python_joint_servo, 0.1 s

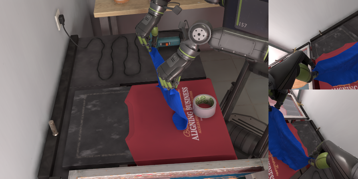R joints 106 69 -87 128 76 -92 73, 410 -275 245, -11 3 -99, 96 -27 -11, 0, tips 17 37 126, 20 53 126, 6 45 63, -10 43 56, -22 42 51. L joints 97 11 -82 78 -105 74 -142, 551 -63 248, -6 4 -100, -85 51 7, 1, tips 16 -32 125, 18 -51 125, 7 -45 63, -10 -43 56, -22 -42 51. Torso joints 399. Camera 1164 428 946, -50 -55 -66, -68 72 -8
right.servo_j([1.853, 1.196, -1.526, 2.236, 1.323, -1.610, 1.281])
right.gripper.move(0.000)
right.move_thumb(0.017, 0.037, 0.126)
right.move_index(0.020, 0.053, 0.126)
right.move_middle(0.006, 0.045, 0.063)
right.move_ring(-0.010, 0.043, 0.056)
right.move_little(-0.022, 0.042, 0.051)
left.servo_j([1.694, 0.186, -1.440, 1.362, -1.839, 1.284, -2.473])
left.gripper.move(0.001)
left.move_thumb(0.016, -0.032, 0.125)
left.move_index(0.018, -0.051, 0.125)
left.move_middle(0.007, -0.045, 0.063)
left.move_ring(-0.010, -0.043, 0.056)
left.move_little(-0.022, -0.042, 0.051)
torso.move(0.399)

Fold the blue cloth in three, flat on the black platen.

right.servo_j([1.913, 1.160, -1.469, 2.222, 1.454, -1.698, 1.282])
right.move_thumb(0.017, 0.056, 0.119)
right.move_index(0.019, 0.035, 0.119)
right.move_middle(0.006, 0.044, 0.063)
right.move_little(-0.021, 0.041, 0.051)
left.servo_j([1.743, 0.224, -1.410, 1.422, -1.792, 1.345, -2.457])
left.gripper.move(0.000)
left.move_thumb(0.016, -0.049, 0.119)
left.move_index(0.020, -0.034, 0.119)
left.move_middle(0.007, -0.045, 0.062)
left.move_little(-0.021, -0.042, 0.050)
